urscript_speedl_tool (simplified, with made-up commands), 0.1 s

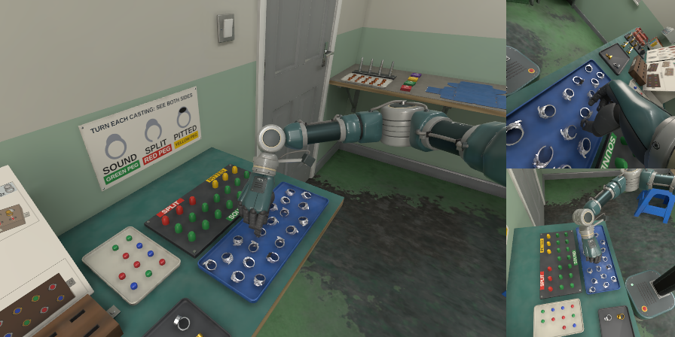R 28 519 520, 1 100 0, -34 0 -94, 19, tips 15 23 125, 15 71 125, 6 43 74, -10 40 66, -21 39 60. Base. Camera 550, 1 55 84, 100 -1 0

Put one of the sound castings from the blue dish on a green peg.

speedl(in_tool([0.000, 0.001, 0.041, 0.00, 0.00, 0.00]), a=5)
rq_move(199)
set_thumb([0.000, 0.000, 0.000])
set_index([0.000, 0.000, 0.000])
set_middle([0.000, 0.000, 0.000])
set_ring([0.000, 0.000, 0.000])
set_little([0.000, 0.000, 0.000])
set_base([0.000, 0.000, 0.00])
